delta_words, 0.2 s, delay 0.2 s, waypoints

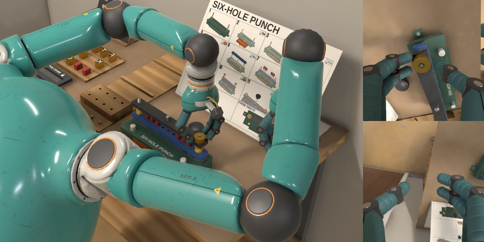R 215 696 759, 0 100 0, -86 0 50, 40, tips 0 -29 146, 12 28 146, -12 28 146. L 46 796 916, 0 100 0, -89 0 -45, 32, tips 0 25 145, 12 -24 147, -12 -25 147. Base. Camera 909, 0 64 77, 100 -1 0

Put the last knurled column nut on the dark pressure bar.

R up 1 cw 1 open 1t500500500i500500500m500500500 L left 19 up 37 away 17 tipaway 0 open 1t500500500i500500500m500500500 B499500500
